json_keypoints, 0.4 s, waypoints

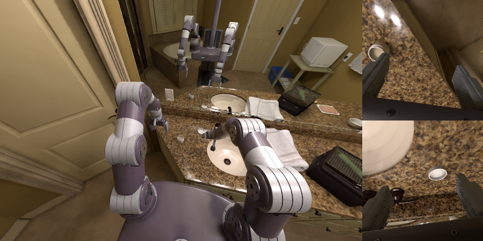R 541 -91 1018, 46 9 -88, -17 99 2, 94. L 476 266 1093, 0 0 -100, 0 100 0, 94. Camera 21 17 1761, 64 13 -76, 21 -98 0
{"right": {"points": [486.3, -102.2, 1123.6, 551.0, -147.2, 1016.6, 531.9, -34.8, 1018.6]}, "left": {"points": [476.0, 265.6, 1213.5, 475.8, 322.5, 1093.4, 475.8, 208.5, 1093.5]}}

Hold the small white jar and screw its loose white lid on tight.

{"right": {"points": [528.4, -68.1, 1017.9, 632.0, -100.3, 941.3, 602.9, 9.9, 940.4]}, "left": {"points": [475.7, 265.6, 1213.9, 475.6, 322.5, 1093.9, 475.6, 208.5, 1093.9]}}
